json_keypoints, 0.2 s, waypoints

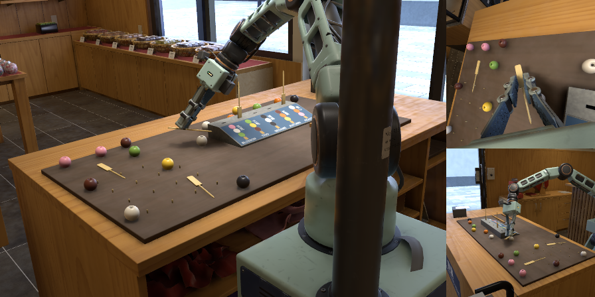R 693 -164 83, 37 50 -78, 44 -84 -32, 14. Base. Camera -352 532 468, 74 -58 -35, -63 -77 -5
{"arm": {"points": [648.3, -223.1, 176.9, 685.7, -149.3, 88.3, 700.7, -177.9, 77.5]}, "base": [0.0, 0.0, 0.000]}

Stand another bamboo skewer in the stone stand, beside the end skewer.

{"arm": {"points": [623.8, -244.1, 185.3, 672.7, -176.7, 98.3, 677.3, -194.1, 89.7]}, "base": [-0.4, -0.3, 0.000]}
